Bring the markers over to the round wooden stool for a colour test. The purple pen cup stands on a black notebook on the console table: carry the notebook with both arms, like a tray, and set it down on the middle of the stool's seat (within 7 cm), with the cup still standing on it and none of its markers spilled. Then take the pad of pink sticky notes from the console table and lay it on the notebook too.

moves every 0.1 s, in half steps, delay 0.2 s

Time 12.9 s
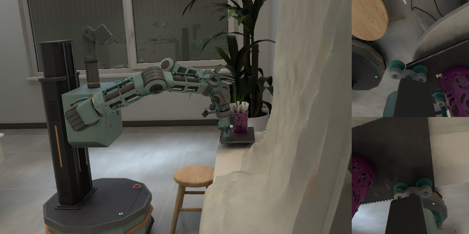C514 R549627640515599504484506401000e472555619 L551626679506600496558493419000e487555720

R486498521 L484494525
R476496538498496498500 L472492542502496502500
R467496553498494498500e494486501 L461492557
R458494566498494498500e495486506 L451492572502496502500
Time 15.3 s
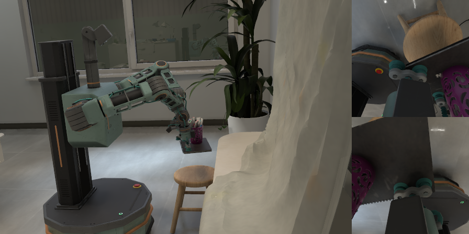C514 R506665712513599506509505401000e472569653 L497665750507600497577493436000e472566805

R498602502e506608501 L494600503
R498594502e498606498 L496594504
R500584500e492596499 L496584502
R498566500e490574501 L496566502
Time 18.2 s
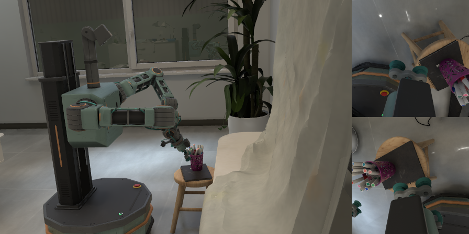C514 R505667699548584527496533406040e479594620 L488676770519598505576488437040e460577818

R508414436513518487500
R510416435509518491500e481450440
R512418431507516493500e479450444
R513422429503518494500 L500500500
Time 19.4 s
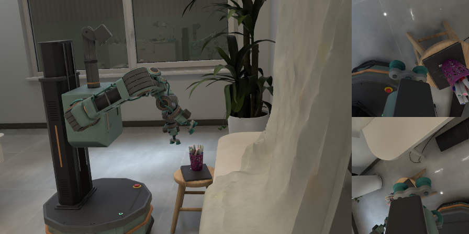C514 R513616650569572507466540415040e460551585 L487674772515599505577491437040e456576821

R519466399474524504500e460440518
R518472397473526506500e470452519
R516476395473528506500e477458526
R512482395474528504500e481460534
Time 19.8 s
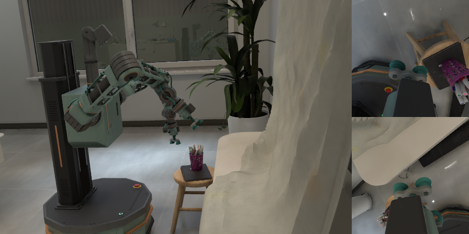C514 R517608629566573482450524417040e450536586 L487674772515599505577491437040e456576821

R508486396474528504500e484466539
R504488394476530502500e490470541
R498488393480532502500e495480532
R492488395482534500500e497486528
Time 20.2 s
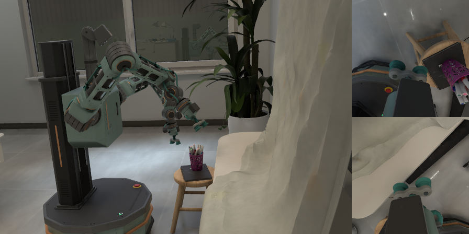C514 R519604605557569456433508426040e445527592 L487674772515599505577491437040e456576821

R489492405486532499500e500494518
R487494422490526497500
R489496449494518497500
R494500477496508500500
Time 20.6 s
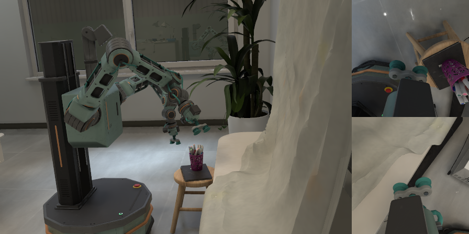C514 R518602584544563436417501444040e444524597 L487674772515599505577491437040e456577821

R498500496
hold
hold
R510508481502494502500 L506490503503502494500
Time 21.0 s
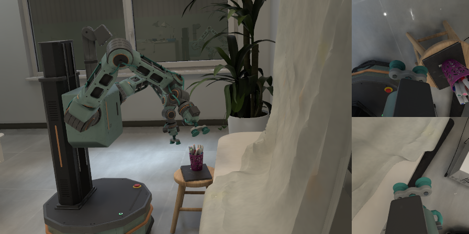C514 R516601579541561432414500448040e444524596 L487674772515599505577491437040e456576821

R520516460504488504500 L516480503503504488500
R528524436506482505500 L524468502506508482500
R537530421508476505500 L532458503508512475500
R544536412507472507500 L536452501509514473500
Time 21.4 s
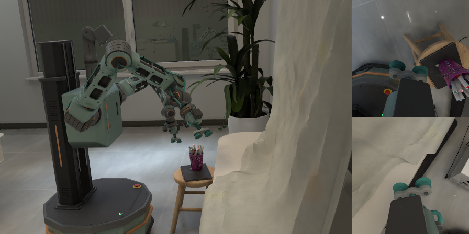C514 R520604573543564436418499443040e443526592 L490671772521598506575488435040e455576821

R549538410507472507500 L540450500509514473500
R551540410506472505500 L543448494509516473500
R551540410506474503500 L545446488508518475500
R551544410506476503500 L548444482510518475500
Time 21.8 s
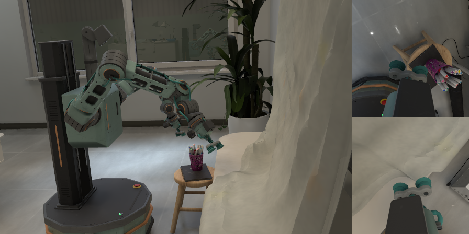C514 R530611554551569449430498429040e441534577 L498660772541591509564478426040e452574823

R550548414506476503500 L550444477510520475500
R549552422504478502500 L553442467510522479500
R545552432504480502500 L554442461510524481500
R533546449504486502500 L555442453510524483500
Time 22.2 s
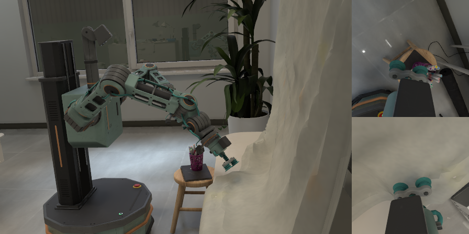C514 R541621535557573461443500418040e443546567 L509648768558581508548474416040e452570822

R519538468502492500500 L551444447507524485500e524474476
R511528485500496500500 L548446440505526486500
R503520494500498500500 L546450436505528488500
R490510503 L542452434507528489500
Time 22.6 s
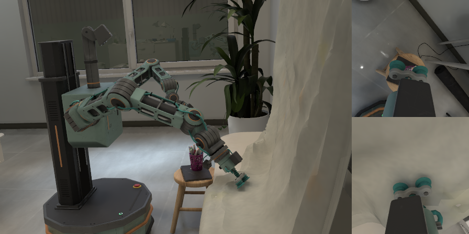C514 R547631525558574467451500413040e449558565 L520635757568573501528475407040e458563816

R475504510 L537454429505526488500
R462500519 L533454425503526488500
R454502522e458476476 L531456425503528488500
R452502522 L525458422503530486500
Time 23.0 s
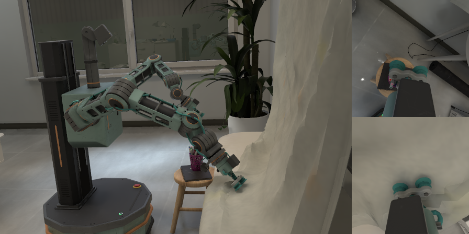C514 R544633526559574467451500413040e448558564 L529624742573567490507478403040e463556808

R452500522 L522460420503528486500
R456500520 L516464415503528486500e523488466
R462500517 L510466413501530486500e523496468
R470486515500500500500 L504468414501528486500e523498470
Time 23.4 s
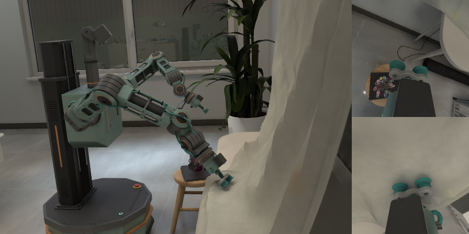C514 R533633531559574467451500413040e439553559 L535615724576561476484482403040e468551801

R471470513496500496500 L498470413499528484500e521496468
R452462518493500487500 L492474411499528484500e521496470
R427466525492500483500 L486478410498528484500
R409482532488498479500 L480482410498528484500
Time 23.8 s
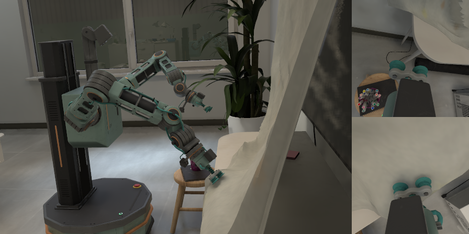C514 R526628534561572466451500413040e431549556 L535609705575552461462486409040e474550793

R404502535484498474500 L476486411496528484500
R410522534483500470500 L472488411496526484500
R423540531483500468500e415584444 L470490415496524484500
R448552523486498473500e433606448 L471494427495522486500
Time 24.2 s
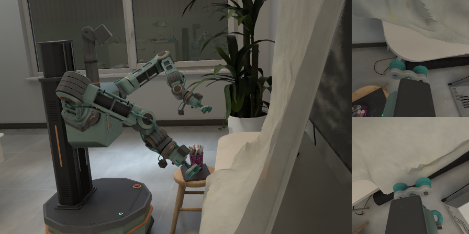C514 R506626541573556460452500412040e410547548 L531605685572543445443490419040e479550785

R468556515488498477500e450624457 L472496439493518487500
R479556510488500477500e465636467 L473500445493516487500
R484550499488502481500e506594482 L473500445495516487500
R489544491489502485500e556540501 L473500447495514489500
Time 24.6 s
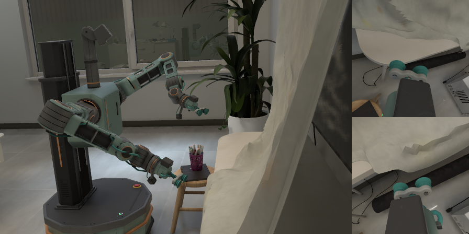C514 R496637547582537456453501412040e396568537 L525603669567533433431495428040e484552777

R496538498491500485500e590514508 L471502449493514489500
R498526500e567510510 L470502451493514489500
L472502455495512489500
L481498472497508494500
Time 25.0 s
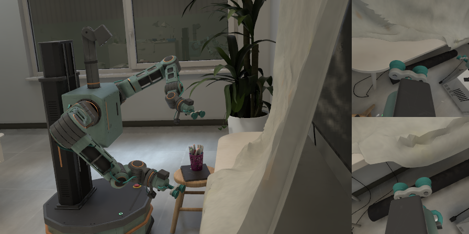C514 R494646546585526453452500412040e405580536 L519604658562525425423498436040e488557770

hold
L500500498
hold
R500502500
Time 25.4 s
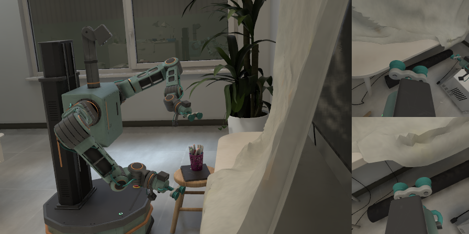C514 R494646546585525453452500412040e408581537 L516604653559521422420500440040e490559766

R498514496496500496500
R499528492495500491500
R501544488493500487500
R505554486492500483500e558578520
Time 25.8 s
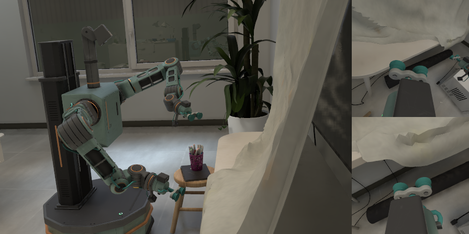C514 R494649545585522453452500412040e410582537 L516604652559521422420500440040e490559766

R507560487492500481500e521604512
R508560483490500481500e481614506
R510556477490500481500e467610509
R519556472488500481500e480604520
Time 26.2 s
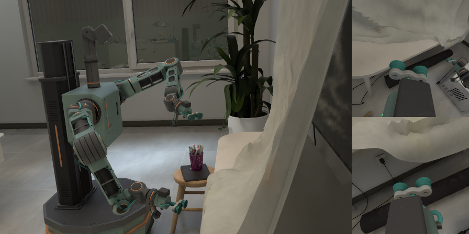C514 R495661542587509452452501412040e420598540 L516604652559521422420500440040e491559766

R533558465486500479500e505600535
R550552460486500477500e520596546
R562538460488500477500e529588553
R570524458490500481500e539570556 L500500502
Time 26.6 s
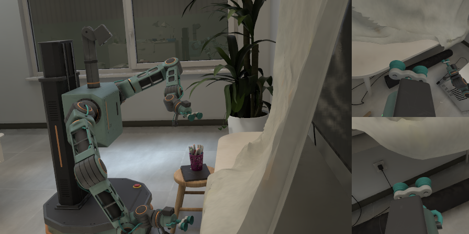C514 R501673535587490452452500412040e417621545 L516604652559521422420500440040e490559766

R578512457492500483500
R576502461493500487500
R563496470497500492500
R555492475499502494500
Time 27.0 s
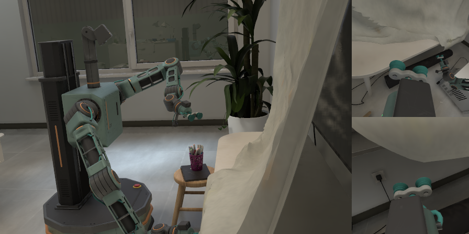C514 R516678526585473454452500412040e425638558 L516604653559521422420500440040e491559766

R551496475498502496500
R549496474e539536572
R544484478500502498500e529510537
R527462488497502494500e518484500
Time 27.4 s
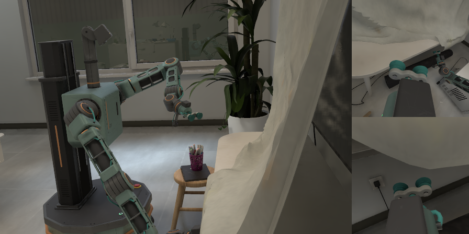C514 R527678521583468455452500412040e434649573 L516604653559521422420500440040e490559766

R504454500497502494500e508462463
R489450507497500494500e496446435
R485442511495498491500
R481444512495500491500
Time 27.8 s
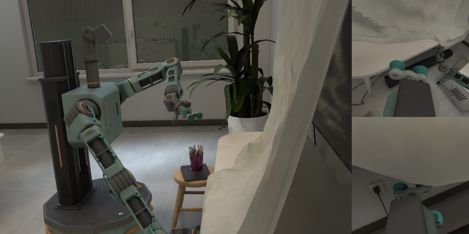C514 R530670519581464454451500413040e438647574 L516604653559521422420500440040e491559766

R477448512497500492500
R475450514497498494500
R473452514495498493500
R472458516495500493500e471482471
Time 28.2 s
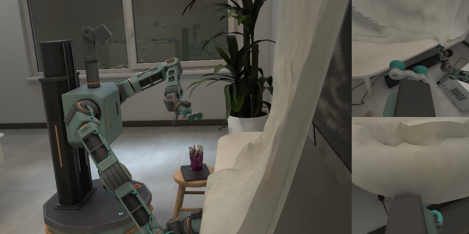C514 R525659522579459455451501413040e435635562 L516604653559521422420500440040e490559766

R470460517497500494500e451498469
R466456517497498494500e443502469
R466454517495498493500e444502475
R470454515495500493500e454494478
